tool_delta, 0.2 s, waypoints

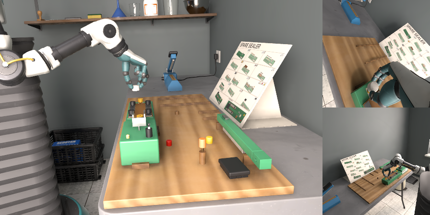R -104 178 963, 0 100 0, 81 0 59, 20, tips 15 30 124, 24 65 125, 6 64 125, -10 43 56, -22 42 51. Base. Camera 315, -1 27 96, 100 5 0

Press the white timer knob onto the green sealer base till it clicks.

R477446490500500532486t501517495i499491498m500492497r500500500l501499501 B499500500
